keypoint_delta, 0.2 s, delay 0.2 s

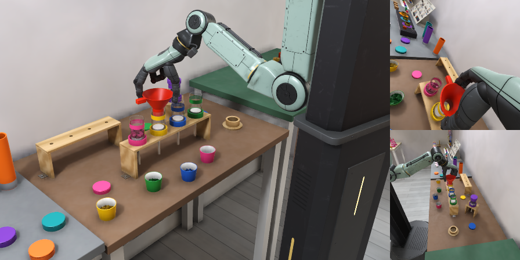R -106 498 1170, -2 100 1, -99 -2 12, 84, tips 20 5 149, 31 110 150, 8 107 150, -14 52 67. Camera 733, 1 47 89, 100 -2 0

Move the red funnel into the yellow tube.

R500511500485501503515501499t501513501i499493500m500493500r500500500
